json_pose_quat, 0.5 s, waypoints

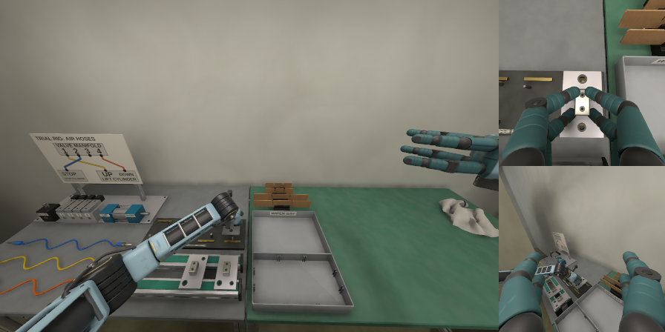R 468 -292 1385, 57 82 -7, 80 -57 -18, 112, tips 19 -66 131, 19 66 131, -19 66 131, -19 -66 131. L 630 118 959, 52 4 -85, 6 -100 0, 5, tips 19 11 128, 19 -10 129, -19 -15 130, -19 16 130. Base. Camera 146 4 1515, 86 7 -51, 8 -100 0
{"right": {"position": [0.468, -0.292, 1.385], "rotation": [0.369, -0.677, -0.277, -0.573], "gripper": 0.112, "thumb": [0.019, -0.066, 0.131], "index": [0.019, 0.066, 0.131], "middle": [-0.019, 0.066, 0.131], "ring": [-0.019, -0.066, 0.131]}, "left": {"position": [0.630, 0.118, 0.959], "rotation": [0.010, -0.962, -0.029, -0.270], "gripper": 0.005, "thumb": [0.019, 0.011, 0.128], "index": [0.019, -0.010, 0.129], "middle": [-0.019, -0.015, 0.130], "ring": [-0.019, 0.016, 0.130]}, "base": [0.000, 0.000, 0.000]}

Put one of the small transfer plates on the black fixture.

{"right": {"position": [0.466, -0.291, 1.386], "rotation": [0.369, -0.677, -0.278, -0.573]}, "left": {"position": [0.631, 0.116, 0.940], "rotation": [0.008, -0.962, -0.029, -0.272], "gripper": 0.000, "thumb": [0.019, -0.005, 0.120], "index": [0.019, 0.017, 0.112], "middle": [-0.019, 0.017, 0.112], "ring": [-0.019, -0.017, 0.111]}}
